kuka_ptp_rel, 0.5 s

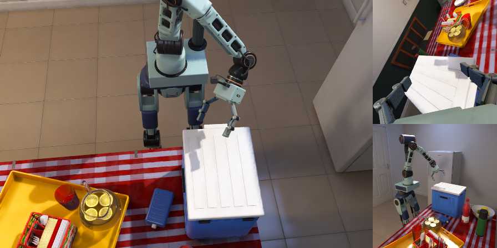R joints 10 12 62 129 -73 72 -17, 447 120 426, 66 -48 -58, -75 -50 -43, 138. Torso joints 431. Camera 1095 -66 1602, -50 7 -86, 10 99 2

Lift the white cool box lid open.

PTP_REL {A1 19.59, A2 4.67, A3 21.65, A4 4.88, A5 1.62, A6 -4.83, A7 15.86}
